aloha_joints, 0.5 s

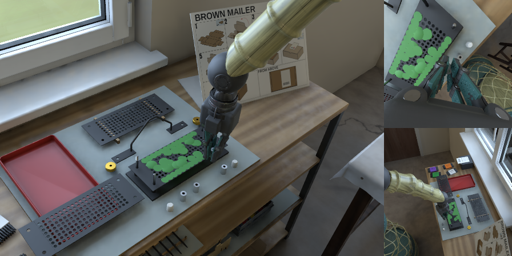R joints 154 11 2 125 -21 -31 98, 593 -255 94, 0 0 -100, -99 -13 0, 8. Torso joints 526. Base. Camera 283 406 798, 37 -65 -66, -82 -57 9
[2.695, 0.184, 0.039, 2.185, -0.364, -0.538, 1.714, 0.07, 0.526, 0.000, 0.000, 0.000]

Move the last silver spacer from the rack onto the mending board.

[2.604, 0.134, 0.047, 2.236, -0.371, -0.394, 1.760, 0.05, 0.527, 0.000, 0.000, 0.000]
